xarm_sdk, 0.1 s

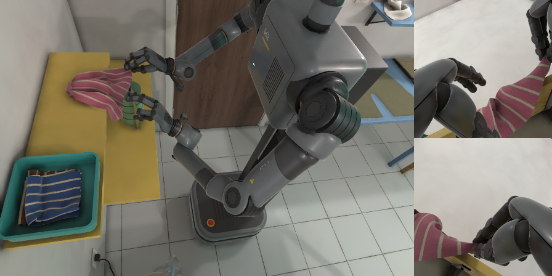R 518 -235 388, 96 9 -26, 25 3 97, 0, tips 15 39 124, 24 51 125, 6 50 125, -14 43 56. L 506 -82 343, 95 -30 -10, -10 3 -99, 86, tips 17 4 124, 28 -98 125, 6 -98 125, -13 -40 66. Base. Camera 456 503 1026, -21 -53 -82, -97 18 14
right.set_servo_cartesian([517.7, -234.7, 387.5, 104.8, 0.3, 95.4])
right.set_gripper_position(0)
right.move_thumb(15.2, 39.4, 124.3)
right.move_index(23.8, 51.2, 125.2)
right.move_middle(5.6, 49.9, 124.6)
right.move_ring(-13.6, 43.1, 56.4)
left.set_servo_cartesian([505.9, -82.3, 343.0, -95.7, -0.3, -107.8])
left.set_gripper_position(760)
left.move_thumb(16.6, 4.4, 124.0)
left.move_index(28.2, -97.9, 125.1)
left.move_middle(5.6, -98.0, 124.7)
left.move_ring(-13.1, -40.2, 66.5)
base.move(0.0, 0.0, 0.0)

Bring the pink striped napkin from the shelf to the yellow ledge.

right.set_servo_cartesian([517.6, -234.6, 387.6, 104.8, 0.3, 95.5])
right.move_thumb(21.0, 72.2, 108.7)
right.move_index(21.9, 32.3, 116.5)
right.move_middle(5.6, 35.4, 115.9)
right.move_ring(-13.5, 43.2, 56.4)
left.set_servo_cartesian([510.2, -92.0, 339.8, -95.7, -0.3, -108.8])
left.set_gripper_position(759)
left.move_thumb(16.8, 4.3, 124.1)
left.move_index(27.9, -97.9, 125.1)
left.move_middle(5.6, -98.6, 124.5)
left.move_ring(-13.1, -40.2, 66.6)
